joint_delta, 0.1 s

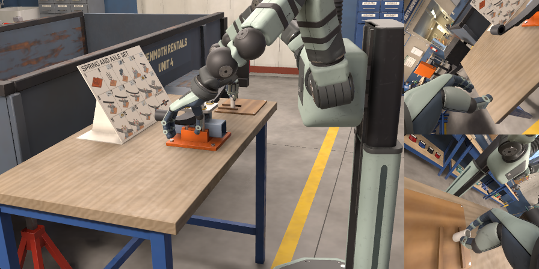R joints 140 39 -28 85 -19 -79 -146, 355 -449 856, -2 3 -100, -50 87 3, 6, tips 13 26 104, 14 52 105, 5 37 57, -8 34 51. L joints 167 10 -44 116 -36 -22 -37, 433 379 998, 0 0 -100, -97 25 0, 40, tips 37 -22 103, 17 -75 105, 6 -75 107, -11 -74 102. Torso joints 635. Base. Camera 278 1467 1388, 10 -94 -34, -99 -10 -3

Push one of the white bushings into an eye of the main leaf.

R512497495502500492503494t501511496i501490496m500500497r500500498 L500500500500500500500499t500500500i500501500m500501500r500499500 B500500500
